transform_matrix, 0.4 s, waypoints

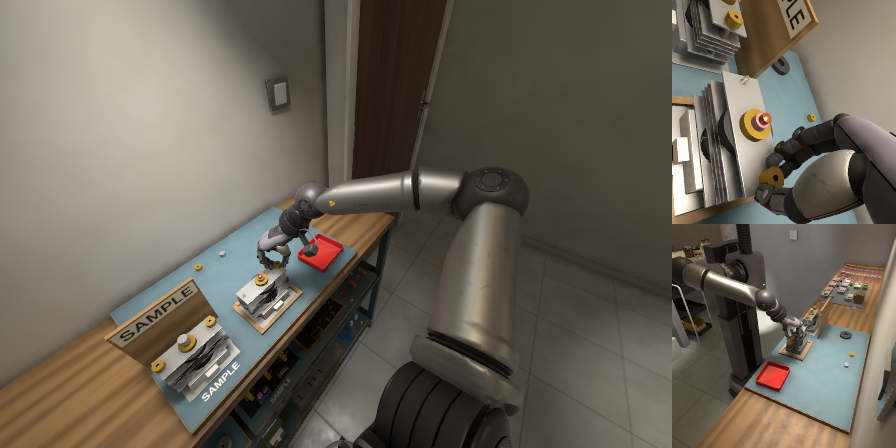R 476 -210 122, -1 0 -100, 68 74 -1, 15, tips 13 26 104, 20 54 105, 5 54 105, -9 34 55. Base. Camera 110 -59 584, 54 -51 -67, -69 -73 0
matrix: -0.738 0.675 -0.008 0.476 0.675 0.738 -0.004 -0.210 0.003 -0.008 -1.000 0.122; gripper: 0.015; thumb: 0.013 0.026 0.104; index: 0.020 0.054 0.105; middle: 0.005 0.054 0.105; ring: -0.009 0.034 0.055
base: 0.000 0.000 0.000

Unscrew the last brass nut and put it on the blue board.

matrix: -0.984 -0.179 -0.011 0.478 -0.179 0.984 -0.003 -0.210 0.011 -0.001 -1.000 0.121; gripper: 0.000; thumb: 0.013 0.036 0.102; index: 0.019 0.050 0.104; middle: 0.005 0.050 0.104; ring: -0.009 0.034 0.052
